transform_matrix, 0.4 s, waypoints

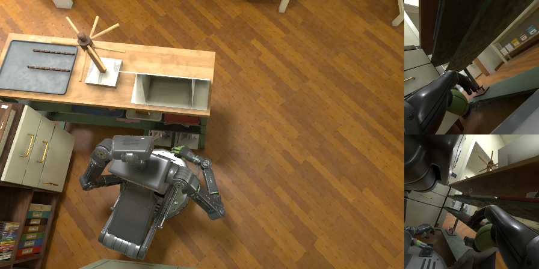R 200 -80 484, -7 82 -57, 29 56 77, 24, tips 15 27 125, 24 67 126, 7 66 125, -10 40 66, -21 39 60. L 116 351 252, 50 56 -66, -44 -49 -75, 22, tips 15 -28 125, 24 -65 126, 6 -65 125, -10 -40 66, -21 -39 59. Base. Camera -129 -365 2169, 29 9 -95, 35 -94 2
right matrix: -0.954 0.293 -0.067 0.200 0.116 0.564 0.817 -0.080 0.277 0.772 -0.572 0.484; gripper: 0.024; thumb: 0.015 0.027 0.125; index: 0.024 0.067 0.126; middle: 0.007 0.066 0.125; ring: -0.010 0.040 0.066; little: -0.021 0.039 0.060
left matrix: 0.743 -0.440 0.505 0.116 -0.670 -0.491 0.557 0.351 0.003 -0.751 -0.660 0.252; gripper: 0.022; thumb: 0.015 -0.028 0.125; index: 0.024 -0.065 0.126; middle: 0.006 -0.065 0.125; ring: -0.010 -0.040 0.066; little: -0.021 -0.039 0.059
base: 0.000 0.000 0.000

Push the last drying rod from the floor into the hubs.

right matrix: -0.954 0.294 -0.067 0.200 0.116 0.565 0.817 -0.080 0.278 0.771 -0.573 0.483
left matrix: 0.859 -0.443 0.255 0.181 -0.509 -0.792 0.338 0.435 0.053 -0.420 -0.906 0.199; thumb: 0.015 -0.029 0.125; middle: 0.007 -0.066 0.125; ring: -0.010 -0.040 0.067
